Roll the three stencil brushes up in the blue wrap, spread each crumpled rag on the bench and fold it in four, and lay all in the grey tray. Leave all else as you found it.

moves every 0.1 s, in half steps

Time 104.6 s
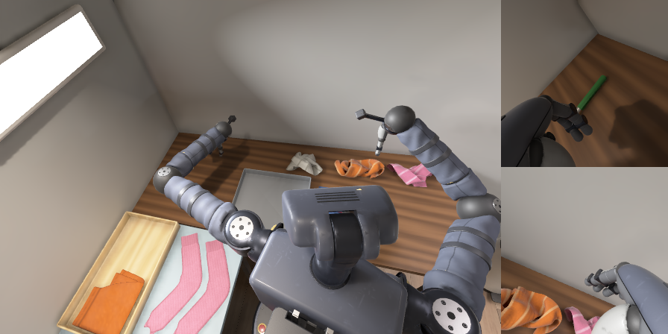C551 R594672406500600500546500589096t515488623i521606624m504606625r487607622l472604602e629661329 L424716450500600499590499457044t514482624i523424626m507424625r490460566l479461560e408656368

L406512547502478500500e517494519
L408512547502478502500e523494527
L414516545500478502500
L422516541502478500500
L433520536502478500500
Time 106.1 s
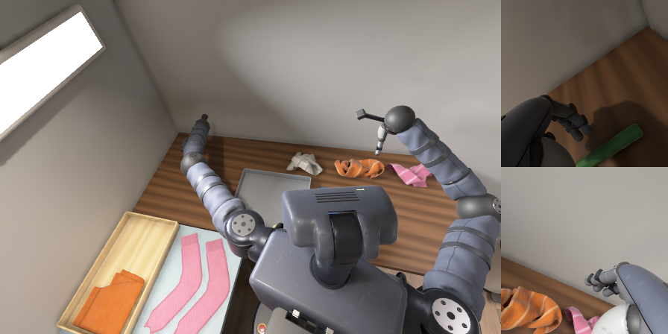C551 R594672406500600500546500589096t515488623i521606624m504606625r487607622l472604602e628661329 L392731467500600500599500488044t514482624i523424626m507424625r490460566l479461560e427661386

hold
L500502500i500501500m500501500
L500506500t501499500
L500512500t501494499i500503499m499503499r500500499l500500499
L500516500t500497500i500503500m500503500r500499500l501500500
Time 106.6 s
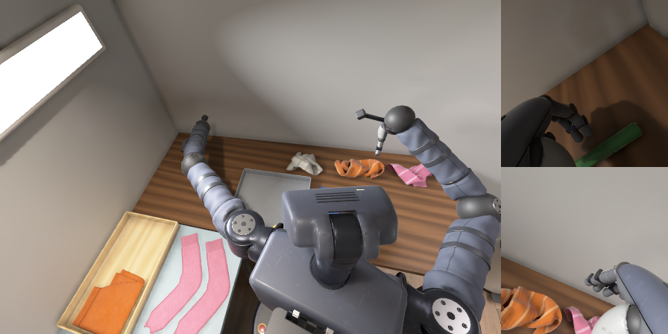C551 R593672406500600500546500589096t515488623i521606624m504606625r487607622l472604602e628661329 L392733467500600500599500488039t515479624i523426625m506426625r490460565l479461559e427662386

L500516500t500496500m500502500l500500499
L500514498t500500501m500501500r500500501l500501500
L500512498t500497500i500501500m500502500l500500499
L500510500t500501500m500501500l500500501
hold
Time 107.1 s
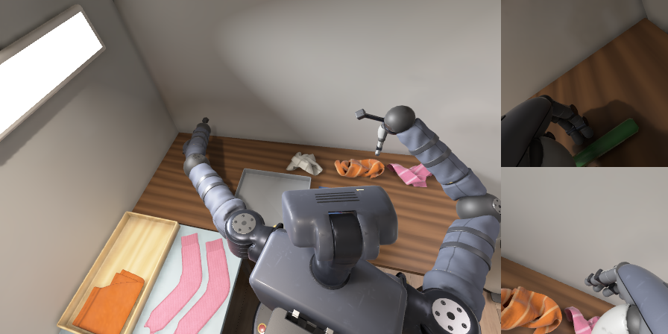C551 R593672406500600500546500589096t515488623i521606624m504606625r487607622l472604602e628661329 L392737467500600500599500488035t515478624i523428625m506428625r490460566l479461559e428664387

hold
hold
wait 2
Lt500495500i500505500m500505500
hold
Li500505500m500505500
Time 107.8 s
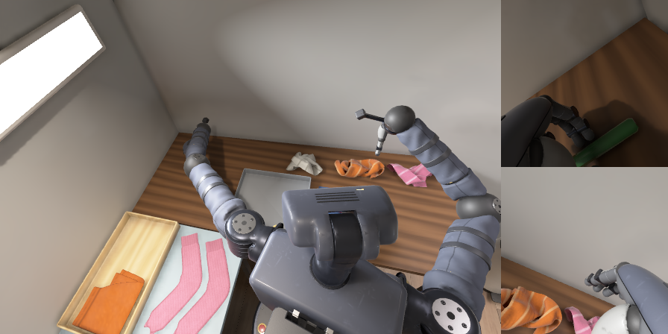C551 R593672406500600500546500589096t515488623i521606624m504606625r487607622l472604602e628661329 L392737467500600500599500488027t515475624i523432625m506432625r490460566l478461560e428664387

Lt500496500i500505500m500505500
Lt500496500i500505500m500505500
Lt500496500i500505500m500505500
Lt500496500i500505500m500505500
Lt500496500i500505500m500505500
